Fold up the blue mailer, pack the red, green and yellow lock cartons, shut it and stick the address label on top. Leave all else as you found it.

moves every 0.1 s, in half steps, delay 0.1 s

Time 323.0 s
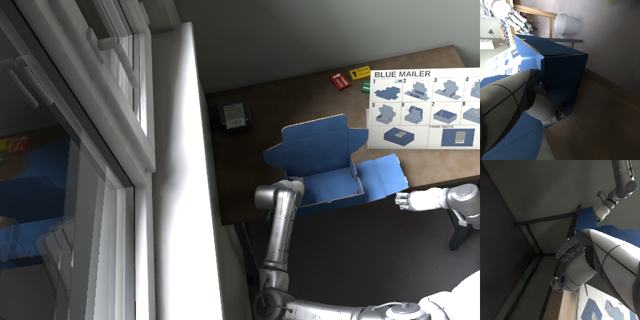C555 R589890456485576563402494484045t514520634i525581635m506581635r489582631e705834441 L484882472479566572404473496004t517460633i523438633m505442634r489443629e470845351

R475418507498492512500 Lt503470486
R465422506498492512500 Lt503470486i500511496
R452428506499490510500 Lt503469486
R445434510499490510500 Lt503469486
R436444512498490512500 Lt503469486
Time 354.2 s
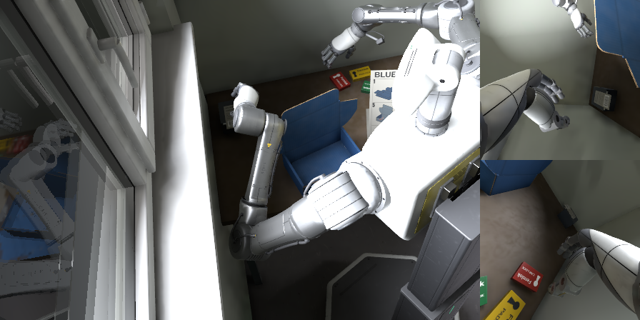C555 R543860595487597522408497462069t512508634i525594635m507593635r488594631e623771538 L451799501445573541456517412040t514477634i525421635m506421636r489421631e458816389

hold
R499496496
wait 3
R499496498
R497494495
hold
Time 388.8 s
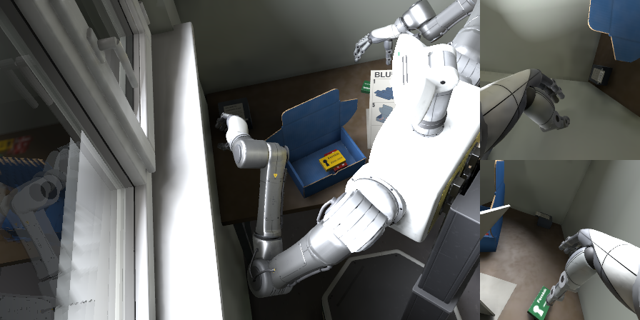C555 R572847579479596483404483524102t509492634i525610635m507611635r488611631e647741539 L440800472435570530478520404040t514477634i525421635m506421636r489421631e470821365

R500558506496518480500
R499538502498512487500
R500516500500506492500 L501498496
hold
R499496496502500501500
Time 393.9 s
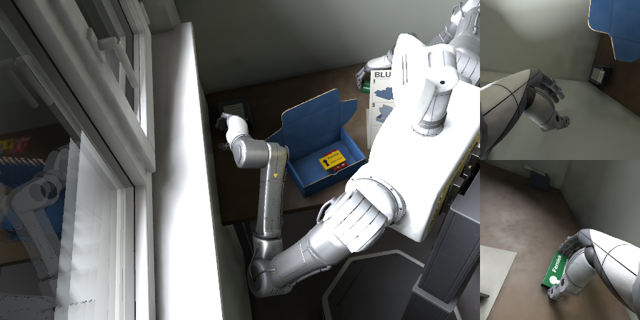C555 R574886581491598481408500539077t511501634i525594635m507595635r488595631e636770539 L440800472435570530478520404040t514477634i525421635m506421636r489421631e470821365

R501478496t500515500
R501458496t500515500
R501430498t500515500
R501410498t499515501e515420513
R507394498494498505500t499515501
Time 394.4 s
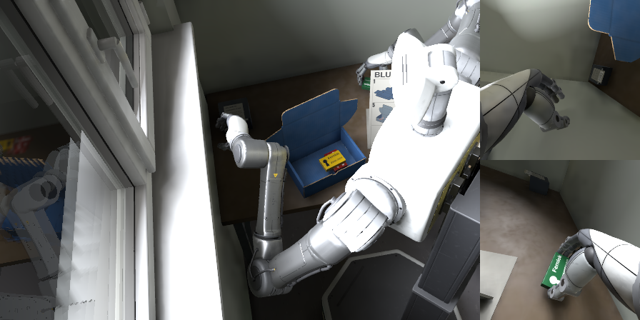C555 R574879581492598481408500539077t511501634i525594635m507595635r488595631e639763540 L440800472435570530478520404040t514477634i525421635m506421636r489421631e470821365

R514388496487498509500t499515501
R509388497482498511500t499515500
R495390494481500513500t499515500
R468398488479500514500t499515500
R445410481479502514500t499515500
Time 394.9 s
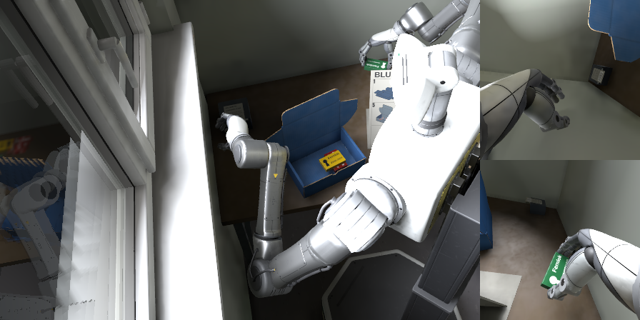C555 R574848580483594470408496539077t510501634i525594635m507595635r488595631e643738541 L440800472435570530478520404040t514477634i525421635m506421636r489421631e470821365

R422434476482504511500t499515501
R406456473487506509500t499515501
R395474468490506505500t499515501
R395480466493508504500t499515500
R397482462498512501500t499515500
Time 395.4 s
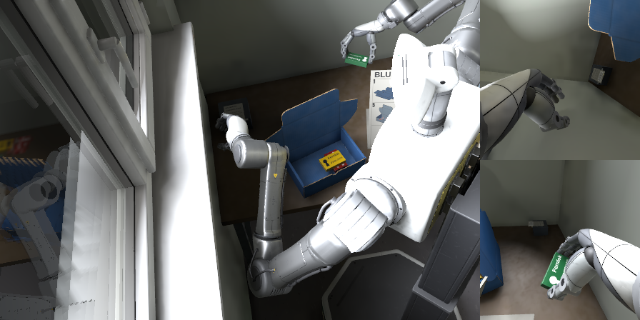C555 R551835573475588459410495544077t510501634i525594635m507594635r488595631e637737544 L440800472435570529478520404040t514477634i525421635m506421636r489421631e470821365

R398478456502514501500t499515500
R405466450505514497500t499515500
R414452446507516496500t498515500
R433430446512518495500t498515500
R454412446514518494500t498515501
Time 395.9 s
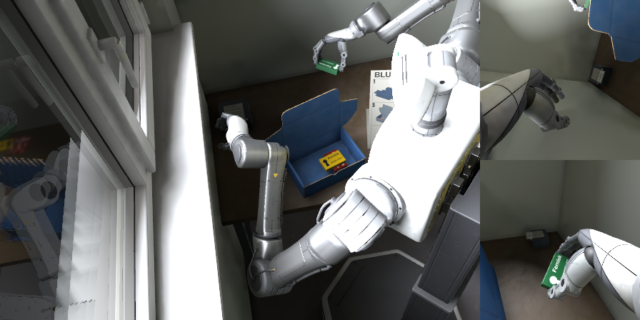C555 R527828563472589464416495554077t511501634i525594635m507594635r488595631e633737546 L440800472435570529478520404040t514477634i525421635m506421636r489421631e470821365

R478400449514518494500t498515501i500492500
R493398454512516493500t498515500
R504418468510510495500t498515500
R506446479507506496500t498515500
R505472489t498515500
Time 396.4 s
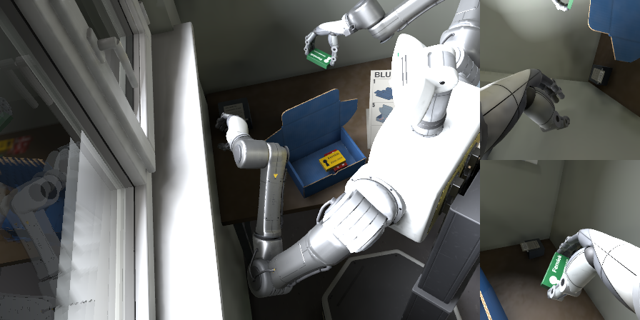C555 R521805552472594479425492565077t510501634i525594635m507594635r488595631e636724543 L440800472435570530478520405040t514477634i525421635m506421636r489421631e470821365

Rt498515500
Rt498515500
Rt498515500
Rt498515501
Rt498515501
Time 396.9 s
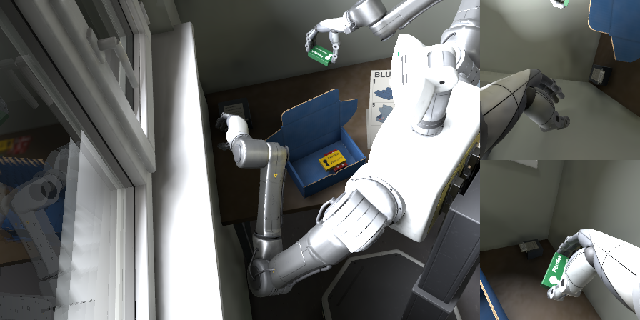C555 R522802551473594480425492566077t511501634i525594635m507594635r488595631e637722542 L440800472435570530478520404040t514477634i525421635m506421636r489421631e470821365

Rt498515500
R499498496t498515500
Rt498515500
Rt498515500
Rt498515500
Rt498515500r501497500
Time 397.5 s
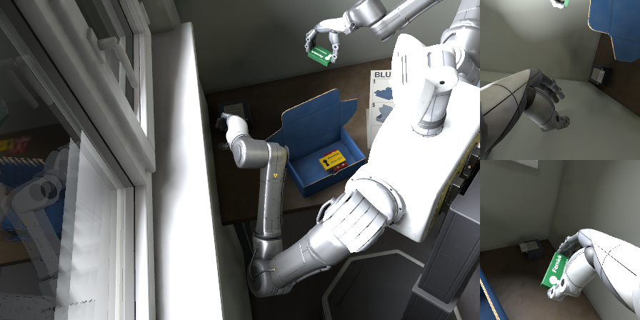C555 R522802551473594480425492566077t511501634i525594635m507594635r488595631e637723542 L440800472435570530478520404040t514477634i525421635m506421636r489421631e470821365

Rt497515500 B497502498
Rt497515500 B489509490
Rt497515500 B478518478
Rt497515500 B468527467
Rt497515500 B460534460
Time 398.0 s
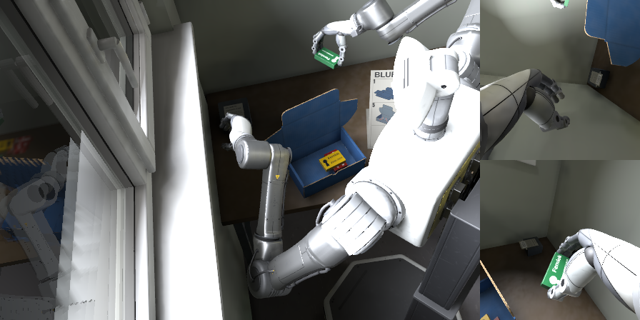C555 R532802545472594481429493570077t511501634i525594635m507594635r489595631e648722528 L447800470437570533473520406040t514477634i525421635m506421636r489421631e470821361

R504492487t497515500 B455539455
Rt497515500 B454540453
Rt497515501 B456539454
Rt498515501m500496500 B461534459
Rt498515500 B468527467
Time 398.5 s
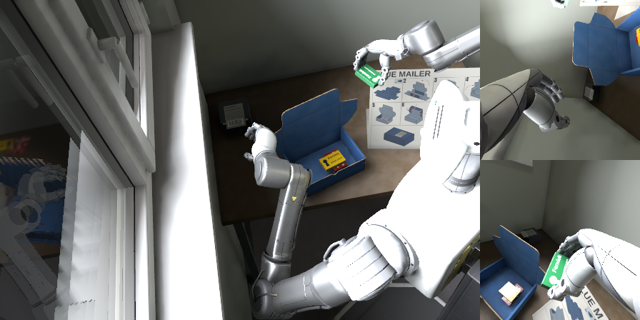C555 R559801519469594487441492580077t510501634i525594636m507594635r489594631e668723493 L463799459443570542459520411040t514477634i525421635m506421636r489421631e470821350

Rt498515500r500498500 B478518478
Rt498515500 B489509489
Rt498515500
Rt498515500
Rt498515500
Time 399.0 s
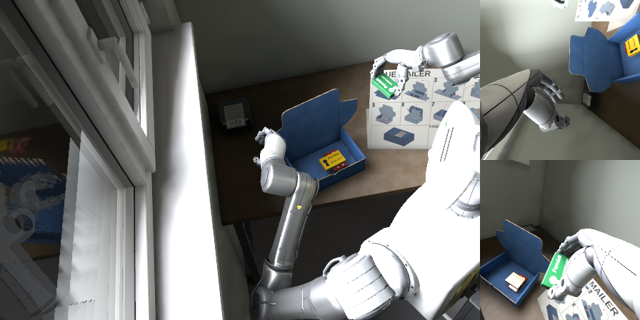C555 R568802511468594488445492583077t510501634i525594636m507594635r489594631e677723473 L469800456445570546454520413040t514477634i525421635m506421636r489421631e470821346

Rt498515501
Rt498515501
Rt498515501
Rt498515500
Rt498515500
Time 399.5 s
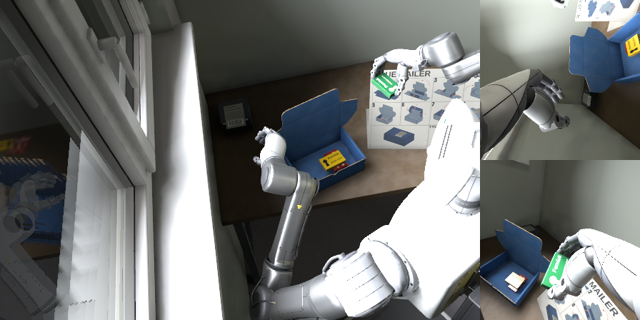C555 R568801510468594488445492583077t510501634i525594636m507594635r489594631e677722473 L469799455445570545454520413040t514477634i525421635m506421636r489421631e470821345

Rt498515500
Rt498515500
R500498494t498515500 L500500494
R500504494t498515500e497510503 L500506494e499508502
R499518496t498515500e497522503 L499518496e499520504
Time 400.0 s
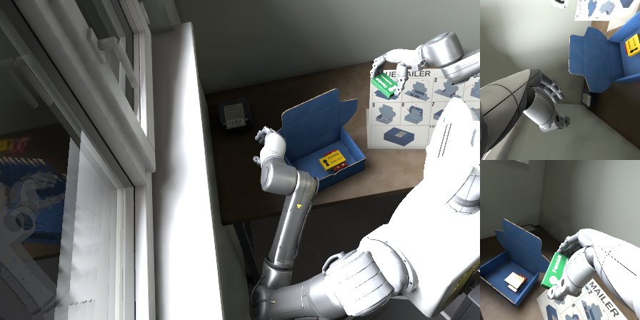C555 R568802511468594488445492583077t510501634i525594636m507594635r489594631e677723473 L469800456445570545454520413040t514477634i525421635m506421636r489421631e470821345

R501532498t498515501e498536501 L499532498e499534504
R501542498t498515501e497546503 L498542499e499542502
R501550498t498515501e497552503 L501552498e503546497
R499548496t498515500e496550505 L501550496e503546497
R499544496t498515500e497548503 L499546496e501544498
